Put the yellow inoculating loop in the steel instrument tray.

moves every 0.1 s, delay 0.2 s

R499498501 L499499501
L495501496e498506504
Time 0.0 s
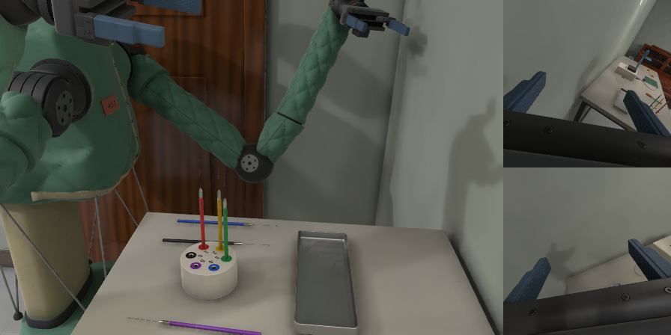C526 R481519387597515479477516404110e369613360 L582544530530512405406488469110e502640553

L488504488500502500497e496514510
L479508477501504499500e495523520
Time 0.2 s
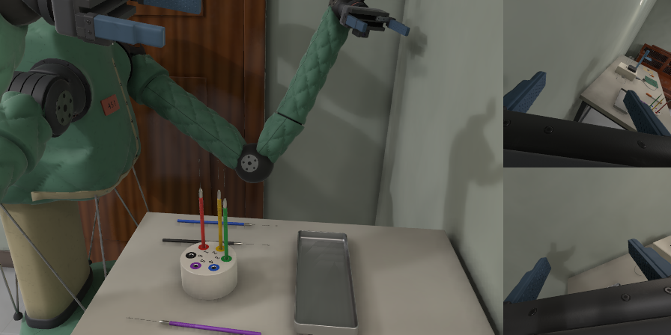C526 R481519387597515479477516404110e369613360 L581544530530513405406488469110e502640553

L472512466502506498491e496528531
R499498502 L467515461503507498500e498528538
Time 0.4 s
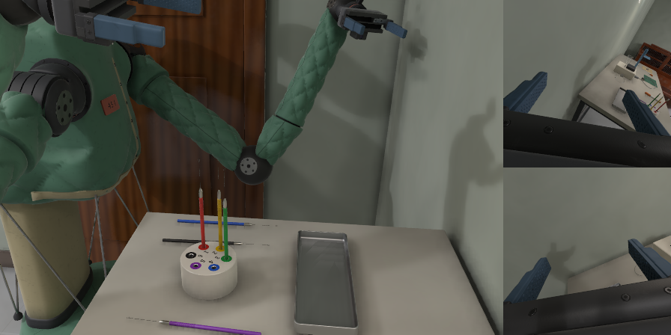C526 R481519387597515479477516404110e369613360 L578545526528513405405488470107e501643555

L465516459503508499492e495523527
L465516460503509499500e495517519
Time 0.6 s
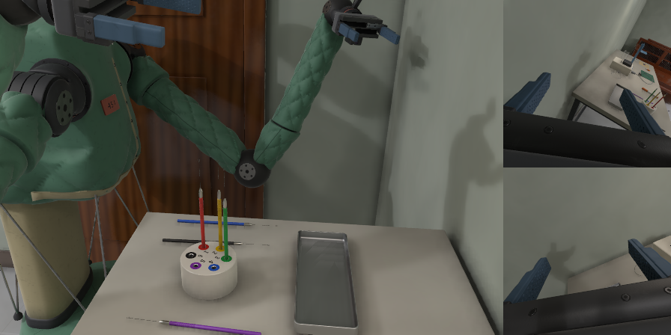C526 R481519387597515479477516404110e369613360 L572548518524515404404490474098e500648561

L464515458503509498493e493514512
L466516460503508498500e490512499
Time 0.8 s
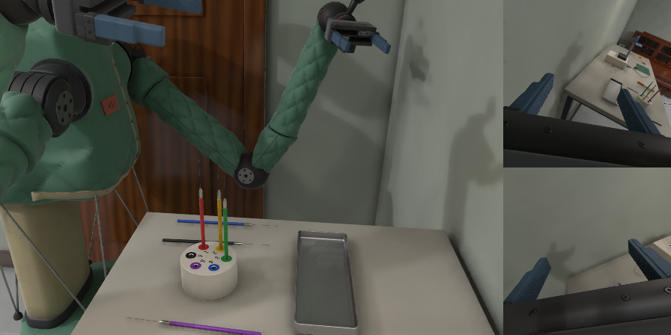C526 R481519387597515479476516404110e369613360 L565552510519517403403491479090e500653568

L466515460502507499493
L465515459502507499500
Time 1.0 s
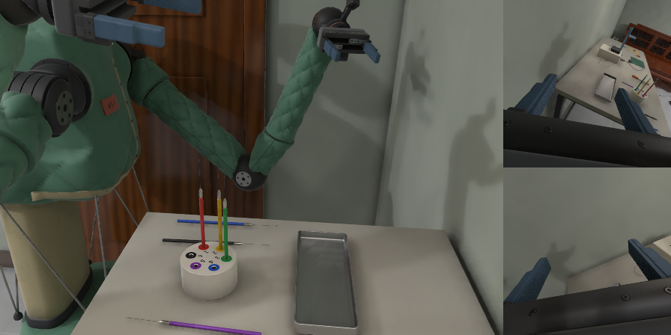C526 R481519387597515479477516404110e369613360 L558555501514519403401493485083e499656571

L466515460503507499494e487509487
L467515460503507499500e490508494
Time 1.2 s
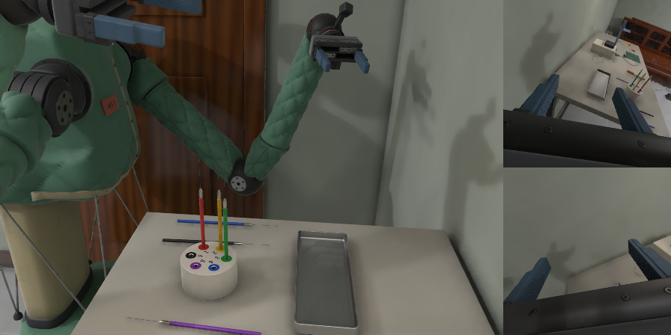C526 R481519387597515479476516404110e369613360 L551559492509521403401494489076e496659568

R499498502 L467515460502506499493e489508492
L467515460502506499500e486508486
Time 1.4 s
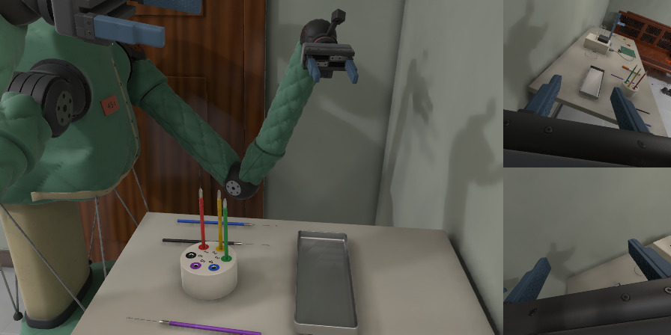C526 R481519387597515479477517404110e369613360 L544562483504523403400495494070e493661565

L467515460502506499494e494505496
L466515459502506499500e499502503
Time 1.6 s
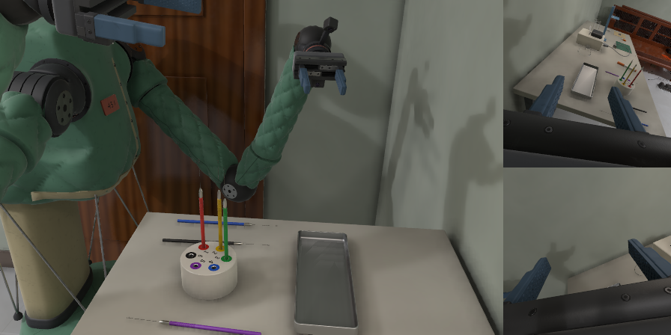C526 R481519387597515479476516404110e369613360 L537566475501524403400496498063e490662564

L468516461502505499494e495503497
L467516460502505499500
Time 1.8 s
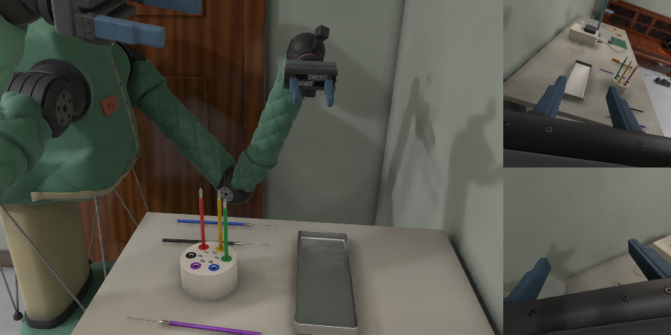C526 R481519387597515479476517404110e369613360 L530569466497526404400496503057e489664562

L467515459502506499494e490502485
L468514460502506499500e496498490
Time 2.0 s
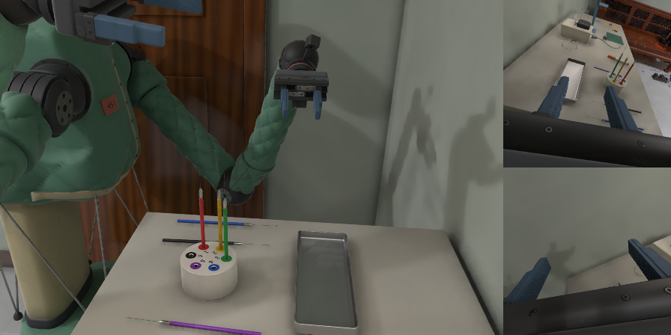C526 R481519387597515479476516404110e369613360 L524573457493528404400497506051e488664563

L468515460502506498493e506494500
L468515460502506498500e509492501
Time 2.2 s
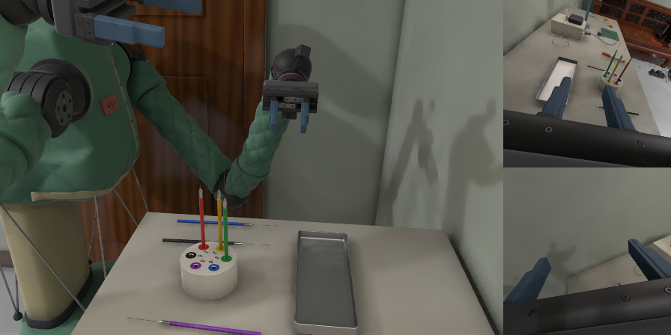C526 R481519387597515479476517404110e369613360 L517577448489529405401498510045e485665559

L469515461503506499496e502493491
L468516460503506499500e498492484
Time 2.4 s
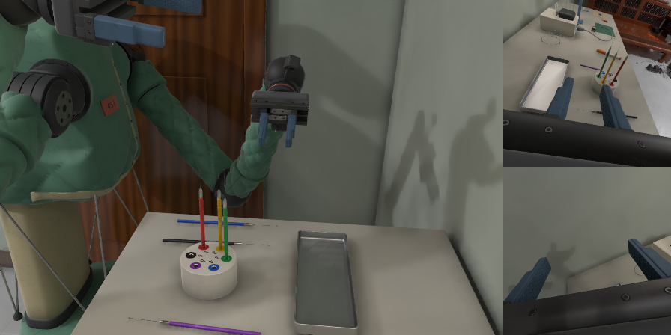C526 R481519387597515479476516404110e369613360 L510580439486531406401499515038e486664559

L467516459503507499500e507486491
L472514464503507499500e509485492
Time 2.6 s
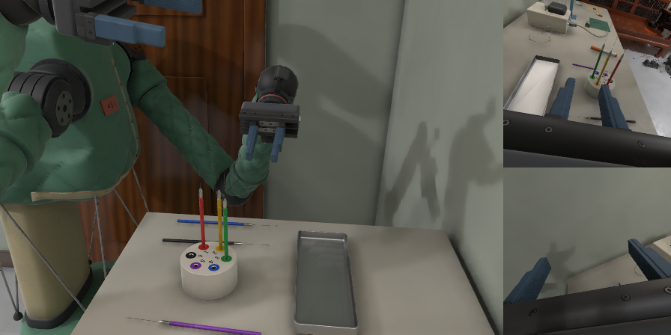C526 R481519387597515479476516404110e369613360 L503584430482533408402499519034e487662558

L478511471502506499500e507486491
L486506482501504499500e506489494
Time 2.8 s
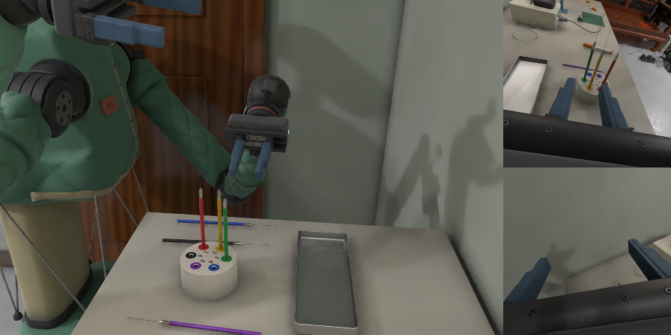C526 R481519387597515479476517404110e369613360 L497588421477536409403499524034e488660556

L493501493e505493498
hold
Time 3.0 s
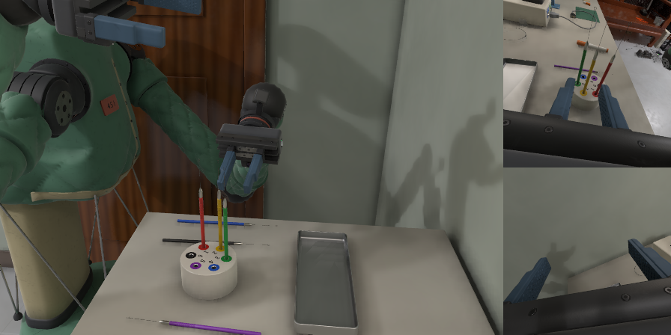C526 R481519387597515479476516404110e369613360 L493590416474537411404500528034e489657554

hold
L500498501
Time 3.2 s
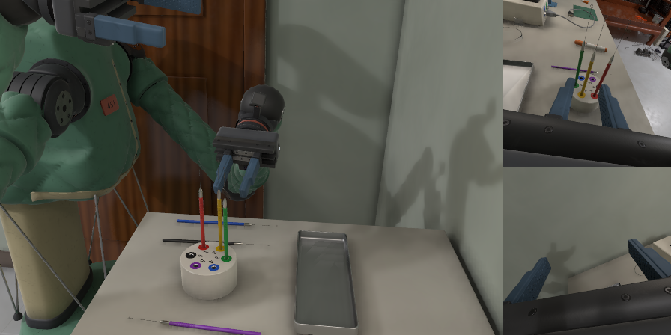C526 R481519387597515479477516404110e369613360 L492591415474538411404500529034e491656554

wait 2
L499497502
hold
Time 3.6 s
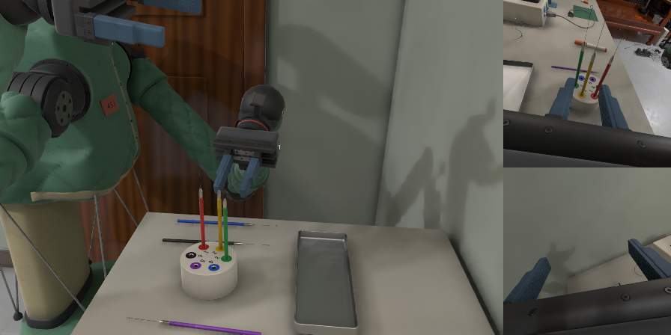C526 R481519387597515479476516404110e369613360 L492590415473537411404500529034e491656554

hold
L499499500500500500485
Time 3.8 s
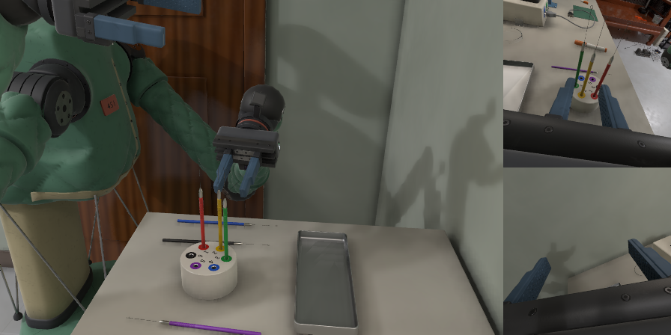C526 R481519387597515479477516404110e369613360 L492590415474537411404500528034e491656554

L497501495
L494503489
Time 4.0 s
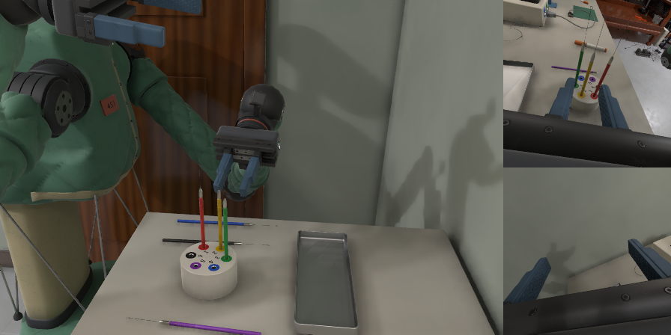C526 R481519387597515479477516404110e369613360 L492590415474537411404500528034e491656554

L493505484e504492495
L493506482e511487500
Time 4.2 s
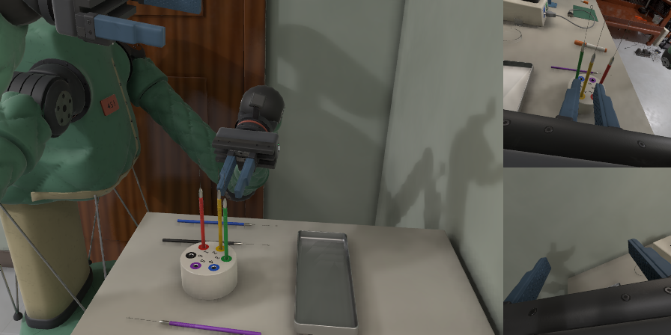C526 R481519387597515479476516404110e369613360 L491591413473537411404500529019e491656553

L494506484e508489498
L495505487
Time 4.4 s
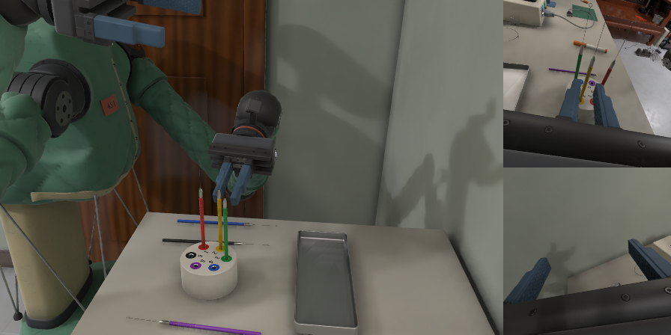C526 R481519387597515479476517404110e369613360 L490592409473538411404500529019e491655552

L495503490
L497501494
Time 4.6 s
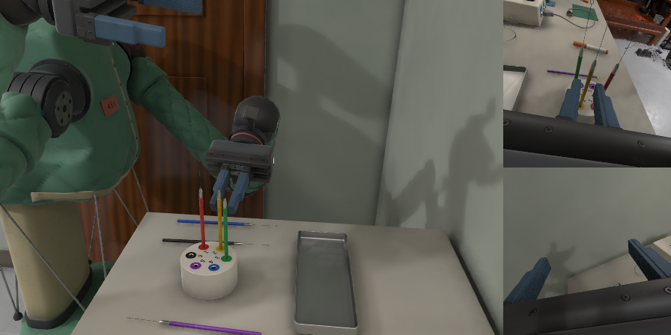C526 R481519387597515479476516404110e369613360 L489594406473538411404500529019e493652552

L498500498
L499499500
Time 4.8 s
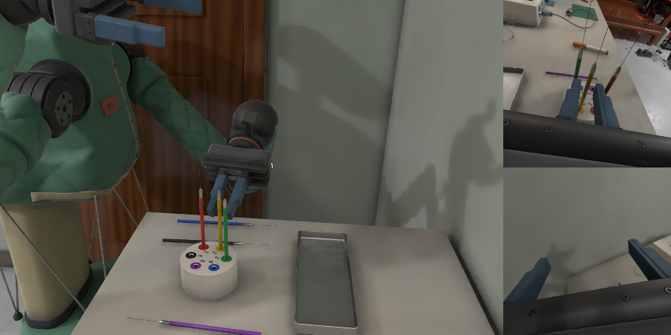C526 R481519387597515479476516404110e369613360 L488595404473538411404500529019e492652551

L499498501500500499481
hold
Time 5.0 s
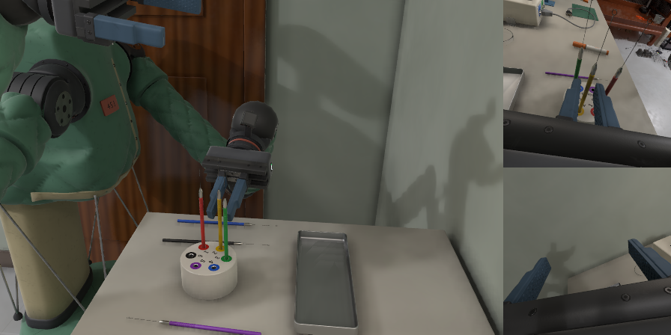C526 R481519387597515479477516404110e369613360 L488595403473538411404500528019e492652551

hold
hold
